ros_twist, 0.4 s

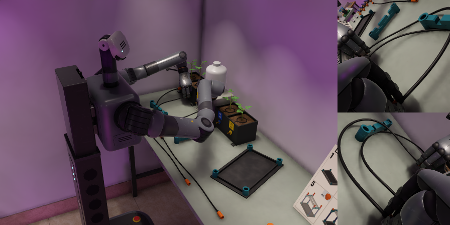R 584 131 59, 14 -1 -99, -15 99 -3, 6, tips 19 31 124, 24 53 125, 6 53 126, -14 43 57. L 591 364 58, 13 0 -99, 22 98 3, 6, tips 18 -34 124, 24 -56 125, 6 -57 125, -14 -43 56. Base. Camera -303 -1310 1060, 36 78 -51, 90 -43 -1

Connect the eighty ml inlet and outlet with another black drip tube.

right_twist: {linear: {x: -0.004, y: 0.001, z: 0.002}, angular: {x: 0.00, y: 0.00, z: 0.00}}
right_gripper: {position: 0.000}
right_thumb: {thumb_x: 0.000, thumb_y: 0.000, thumb_z: 0.000}
right_index: {index_x: 0.000, index_y: 0.000, index_z: 0.000}
right_middle: {middle_x: 0.000, middle_y: 0.000, middle_z: 0.000}
right_ring: {ring_x: 0.000, ring_y: 0.000, ring_z: 0.000}
left_twist: {linear: {x: -0.004, y: 0.002, z: 0.003}, angular: {x: 0.00, y: 0.01, z: -0.01}}
left_gripper: {position: 0.000}
left_thumb: {thumb_x: 0.000, thumb_y: 0.000, thumb_z: 0.000}
left_index: {index_x: 0.000, index_y: 0.000, index_z: 0.000}
left_middle: {middle_x: 0.000, middle_y: 0.000, middle_z: 0.000}
left_ring: {ring_x: 0.000, ring_y: 0.000, ring_z: 0.000}
cmd_vel: {linear: {x: 0.000, y: 0.000}, angular: {z: 0.000}}
